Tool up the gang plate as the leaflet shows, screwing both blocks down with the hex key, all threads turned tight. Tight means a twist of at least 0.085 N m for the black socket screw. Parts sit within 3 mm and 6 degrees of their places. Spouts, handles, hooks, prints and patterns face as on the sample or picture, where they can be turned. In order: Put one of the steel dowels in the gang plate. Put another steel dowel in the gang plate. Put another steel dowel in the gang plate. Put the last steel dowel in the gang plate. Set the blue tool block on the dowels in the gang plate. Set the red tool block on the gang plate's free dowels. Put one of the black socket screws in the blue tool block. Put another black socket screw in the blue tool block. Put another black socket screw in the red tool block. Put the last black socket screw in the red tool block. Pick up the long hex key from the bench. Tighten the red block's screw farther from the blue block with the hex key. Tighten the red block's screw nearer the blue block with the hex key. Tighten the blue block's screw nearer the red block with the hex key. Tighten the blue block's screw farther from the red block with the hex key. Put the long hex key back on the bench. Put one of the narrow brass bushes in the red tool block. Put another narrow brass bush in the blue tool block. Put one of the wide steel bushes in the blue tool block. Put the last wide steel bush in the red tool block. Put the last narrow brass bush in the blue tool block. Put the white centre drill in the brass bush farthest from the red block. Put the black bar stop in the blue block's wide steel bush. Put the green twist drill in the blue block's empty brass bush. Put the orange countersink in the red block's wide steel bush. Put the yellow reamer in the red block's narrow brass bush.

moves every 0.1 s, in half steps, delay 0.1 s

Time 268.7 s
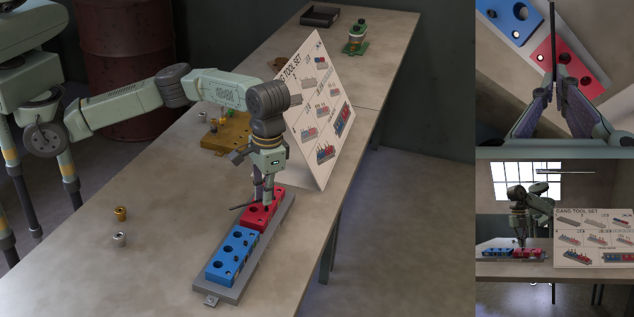C534 R513669460500600499475501597003e459632529

R499502502500614500500
R499494502500572500500
R500488500500516500500
R499488497500452500500
R499496497500406500500
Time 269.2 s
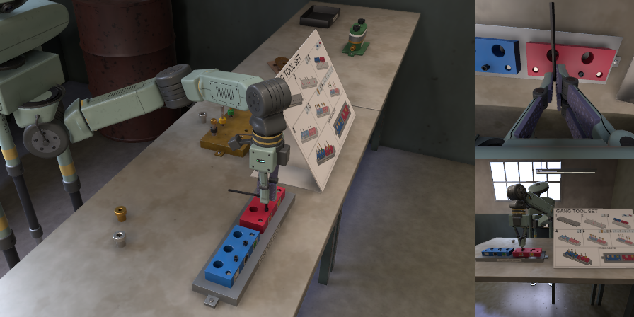C534 R512667460500600499531500595003e459632529

R501500496500384500500
R503500497499382502500
R501500496499380502500
R503500499500380500500
R503500499500380500500
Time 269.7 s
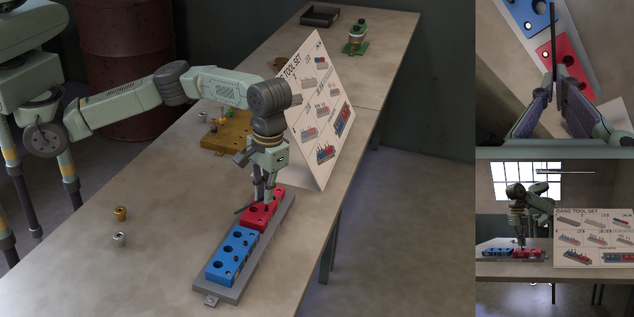C534 R513667459500600500433500575003e458629528

R503500499500380500500
R504500501500380500500e494480498
R504500501500386500500
R504498501500412500500e498496499
R502500501500442500500
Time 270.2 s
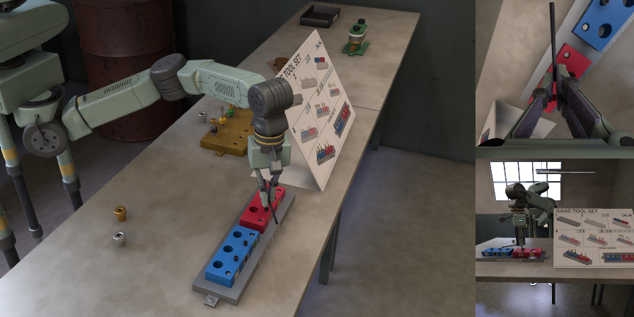C534 R514667459500600500404500473003e457625527

R500502500500458500500
R500500500500460500500
R502500501500460500500
R502500501500454500500
R501500503500428500500
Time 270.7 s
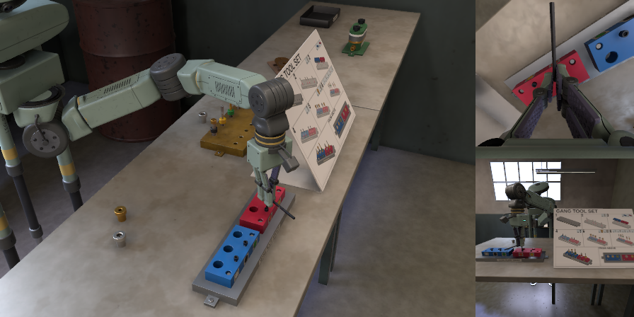C534 R514668459500600500422500438003e457625527

R501498503500400500500
R501498503500384500500
R501500503500380500500
R499500504498380499500
R499500504498380499500
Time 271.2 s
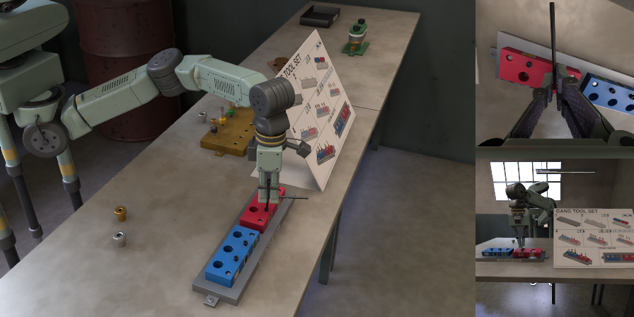C534 R514667460500600500499500400003e455622527

R499500504499378502500
R497500501499378502500e497494501
R497500501500380500500e504510506
R497500503500380500500
R496504500499380502500
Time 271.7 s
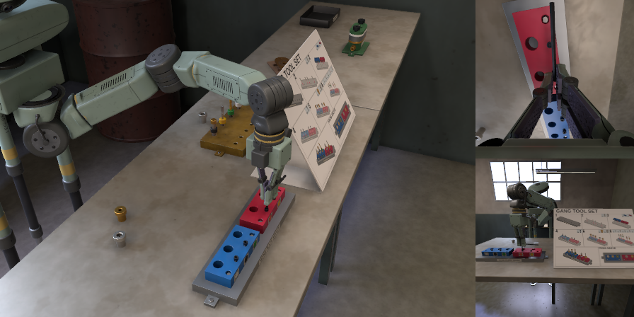C534 R514667461500600499589499454003e454620528

R496504499499388502500
R498510499502428501500
R500512500500474500500
hold
R500506500500500500500
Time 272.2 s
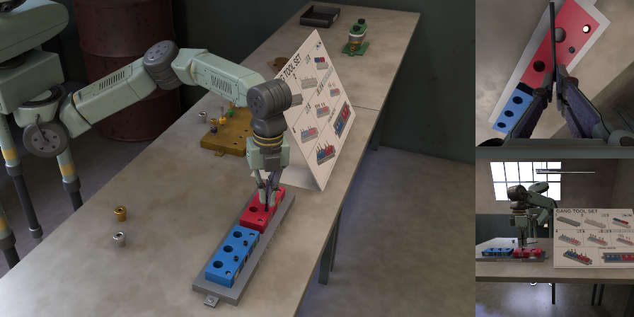C534 R513669461500600499599500517003e453618528

hold
hold
R502506501500550500500
R504506501500598500500
R504506501500620500500
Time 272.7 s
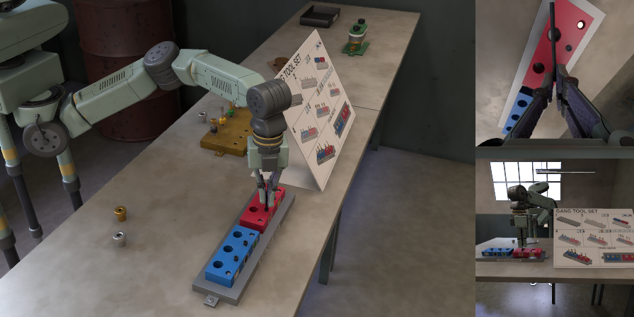C534 R513669461500600499600500495003e454618528

R504506500500624500500
R504506500500624500500
R505506498500624500500
R503506497501624498500
R503506497499622497500
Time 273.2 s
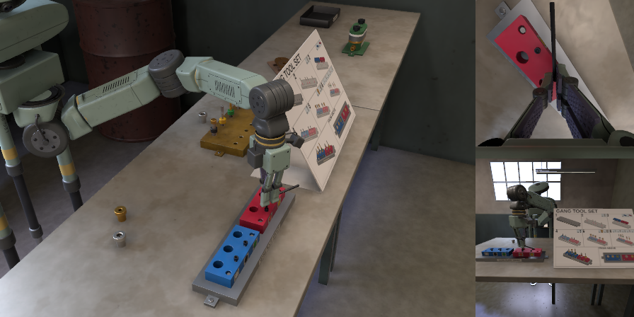C534 R514669460499600500541500409003e456623528

R503506497498624499500
R503506497500624500500
R501506496500624500500
R501506496498622499500
R499506497498624499500
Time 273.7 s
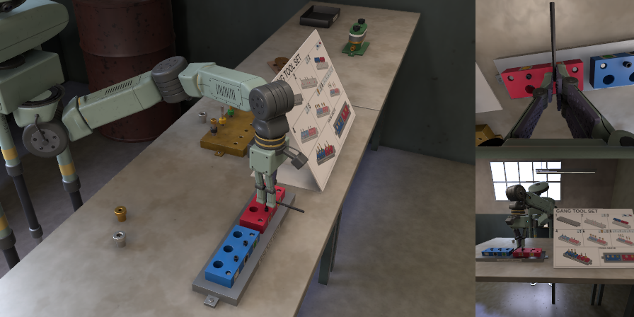C534 R514669460500600500437500423003e457627527

R499506497498622499500
R499506497500624500500
R499506497500622500500
R498506499498624499500
R498506499498618499500
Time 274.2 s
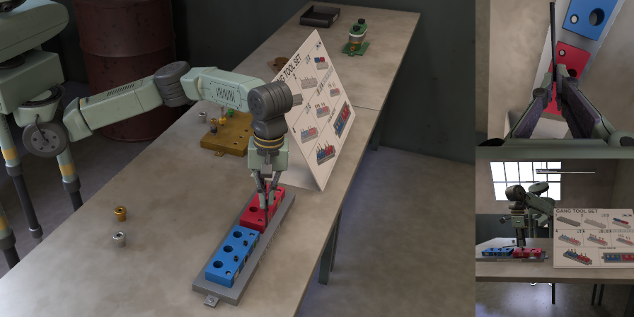C534 R513669459500600500402500522003e458630528

R498506499500590500500
R500506500500560500500
R500506500499546502500
R500506500499544502500
R500506500500542500500
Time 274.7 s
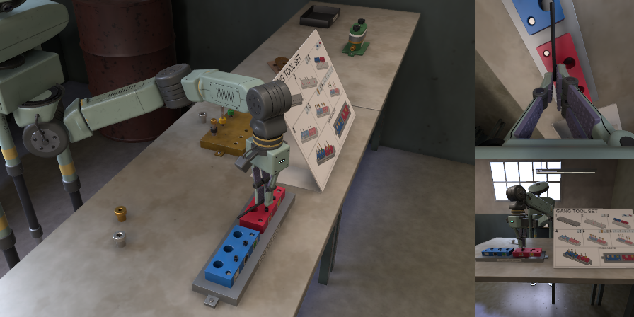C534 R513669460500600500436500577003e459632528

R498506499500546500500
R499506502500574500500e499496504
R499506502500604500500
R499504502500618500500
R499502502500614500500
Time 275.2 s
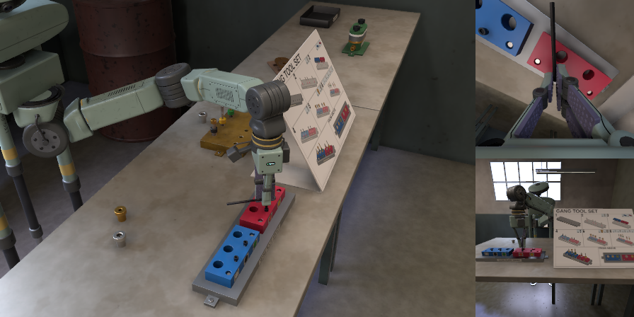C534 R513669460500600500497500600003e459632529

R499494502500570500500
R500488500500516500500
R501488498500454500500
R499496497500406500500
R501500498500382500500
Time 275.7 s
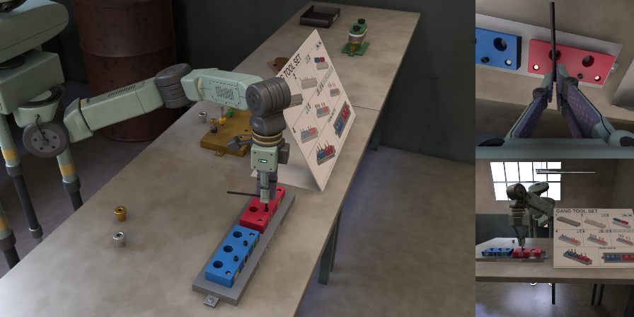C534 R512668460500600500504500600003e459631528

R501500498500380500500
R501500496499380502500
R503500497499380502500
R504500500500380500500
R503500499500378500500
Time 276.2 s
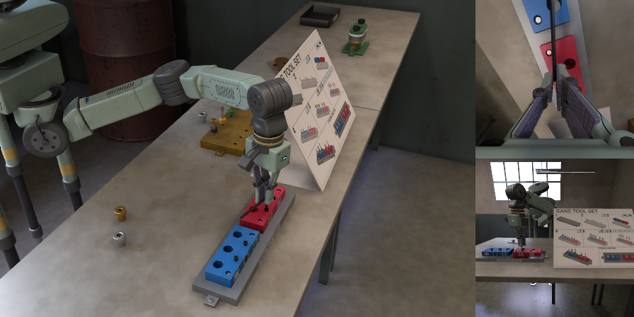C534 R513668459500600500419500559003e458629528

R503500499500378500500e492478499
R504500501500382500500
R504498501500382500500e498494499
R503500503500380500500
R503502503500380500500
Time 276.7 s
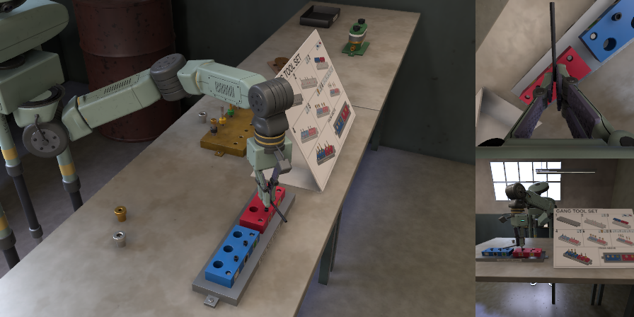C534 R514667459500600499411500455003e457625527

R503500503500378500500
R501498503500380500500
R500500504500382500500
R499500504500382500500
R499500504500380500500
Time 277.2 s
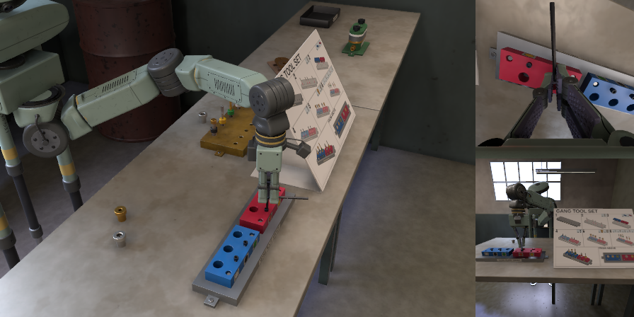C534 R514668460500600500499500400003e456622527

R497500501499380502500
R497500501500382500500e495492502
R497500501500380500500e502506505
R497500501500380500500e502508507
R497502501499380502500
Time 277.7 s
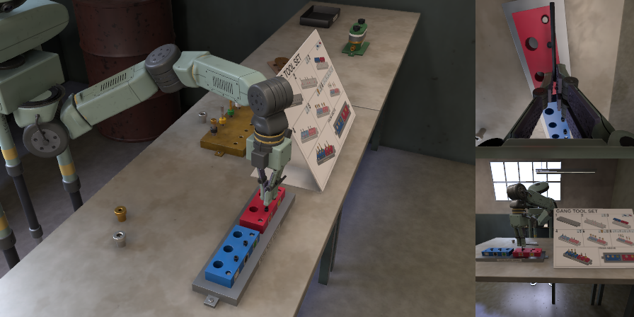C534 R514668461500600500588500453003e454620528

R496504500500386500500
R498508499500428500500
R500512500
R500512500
R500506500500500500500
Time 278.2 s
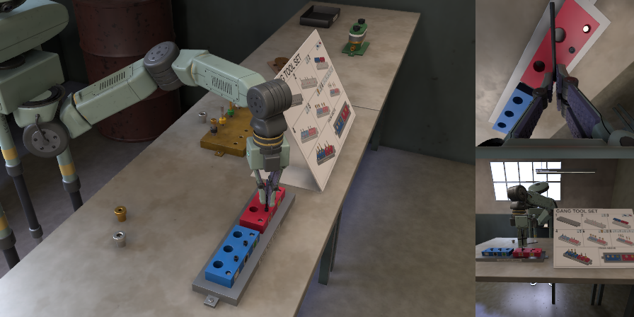C534 R513669461500600499599500516003e454618528

hold
hold
R502506501500550500500
R504506501500598500500
R504506500500618500500
R504506500501620498500
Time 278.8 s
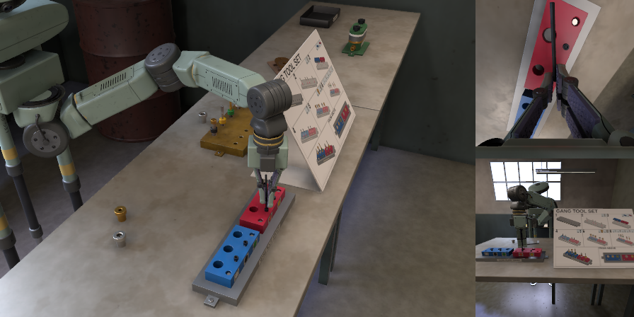C534 R513669461500600499598500482003e454620529

R504506500501622498500
R505506498500624500500
R503506497500622500500
R503506497498622499500
R503506497498624499500
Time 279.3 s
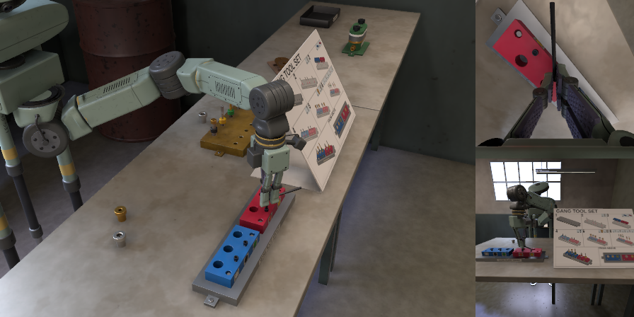C534 R514669460500600500520500402003e457625528

R501506496500622500500
R501506496501622498500
R501506496498620499500
R500506496498622499500
R499506497498622499500
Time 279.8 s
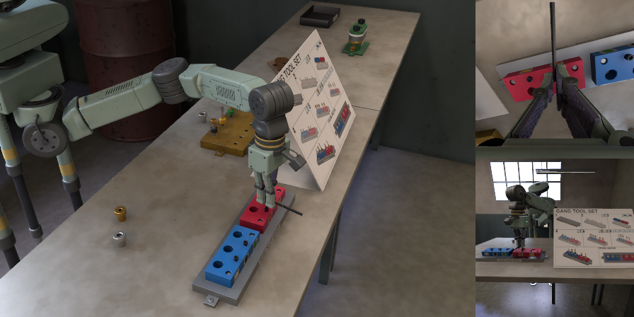C534 R514669460499600500422500437003e458629527

R499506497498624499500
R499506497500622500500
R498506499500622500500
R498506499498622499500
R498506499497624501500
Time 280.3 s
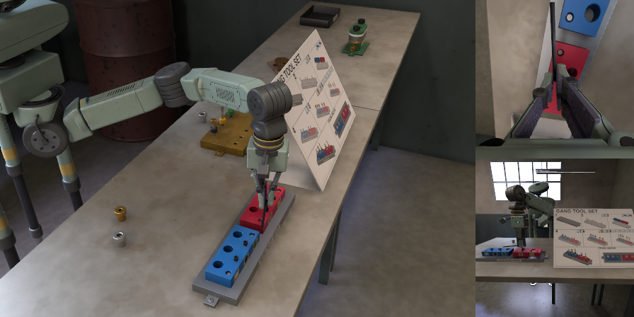C534 R513669459500600500405500530003e459631528

R497506501500622500500
R497506501500622500500e499496504
R499506502500618500500
R499506502500592500500
R500506500500566500500
